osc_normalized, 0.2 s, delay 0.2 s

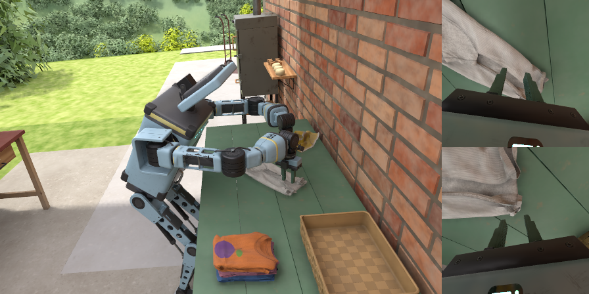R 597 -34 869, 1 -1 -100, 91 -41 1, 37. L 569 135 887, 0 1 -100, 97 -26 0, 37. Base. Camera 707 -1350 1717, -28 85 -45, 96 26 -9

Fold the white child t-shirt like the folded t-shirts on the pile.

[0.002, 0.012, -0.029, 0.009, 0.022, -0.067, 0.21, 0.163, -0.094, -0.047, 0.013, 0.032, -0.140, 0.21, 0.000, 0.000, 0.000]
